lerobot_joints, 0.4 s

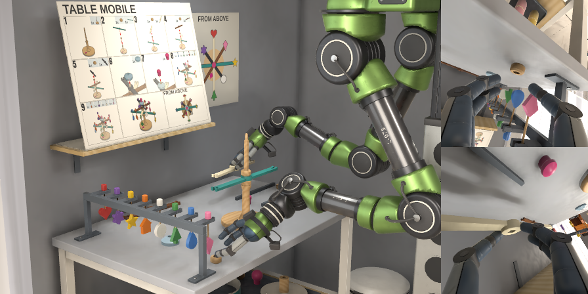R joints 4 16 96 7 -63 -121, 691 -167 879, 39 62 -68, -72 67 19, 34, tips 0 -28 148, 12 17 145, -12 29 147. L joints -4 -39 131 -51 -74 -30, 367 316 810, 79 19 -59, -39 89 -23, 46, tips 0 32 146, 12 -31 146, -12 -31 147. Torso joints 558. Base. Camera -534 1478 1405, 60 -77 -22, -79 -62 0
{"right_j1.pos": 4.5, "right_j2.pos": 16.4, "right_j3.pos": 96.0, "right_j4.pos": 6.5, "right_j5.pos": -63.1, "right_j6.pos": -120.5, "right_grip.pos": 27, "right_thumb_x.pos": 0.0, "right_thumb_y.pos": -27.8, "right_thumb_z.pos": 147.8, "right_index_x.pos": 11.5, "right_index_y.pos": 17.4, "right_index_z.pos": 145.2, "right_middle_x.pos": -11.5, "right_middle_y.pos": 29.3, "right_middle_z.pos": 146.6, "left_j1.pos": -4.2, "left_j2.pos": -38.7, "left_j3.pos": 130.7, "left_j4.pos": -50.8, "left_j5.pos": -73.7, "left_j6.pos": -29.9, "left_grip.pos": 36, "left_thumb_x.pos": 0.0, "left_thumb_y.pos": 32.2, "left_thumb_z.pos": 145.6, "left_index_x.pos": 11.5, "left_index_y.pos": -30.7, "left_index_z.pos": 146.4, "left_middle_x.pos": -11.5, "left_middle_y.pos": -30.9, "left_middle_z.pos": 146.5, "t1.pos": 557.6, "forward.pos": 0.0, "left.pos": 0.0, "turn_left.pos": 0.0}

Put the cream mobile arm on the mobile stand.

{"right_j1.pos": 4.1, "right_j2.pos": 18.9, "right_j3.pos": 105.4, "right_j4.pos": 28.8, "right_j5.pos": -81.1, "right_j6.pos": -141.1, "right_grip.pos": 15, "right_thumb_x.pos": 0.0, "right_thumb_y.pos": -25.2, "right_thumb_z.pos": 147.8, "right_index_x.pos": 10.5, "right_index_y.pos": 13.1, "right_index_z.pos": 144.0, "right_middle_x.pos": -11.5, "right_middle_y.pos": 29.7, "right_middle_z.pos": 146.5, "left_j1.pos": -4.2, "left_j2.pos": -38.7, "left_j3.pos": 130.7, "left_j4.pos": -50.8, "left_j5.pos": -73.7, "left_j6.pos": -29.9, "left_grip.pos": 37, "left_thumb_x.pos": 0.0, "left_thumb_y.pos": 32.5, "left_thumb_z.pos": 145.6, "left_index_x.pos": 11.5, "left_index_y.pos": -30.1, "left_index_z.pos": 146.2, "left_middle_x.pos": -11.5, "left_middle_y.pos": -30.9, "left_middle_z.pos": 146.5, "t1.pos": 557.6, "forward.pos": 0.0, "left.pos": 0.0, "turn_left.pos": 0.0}
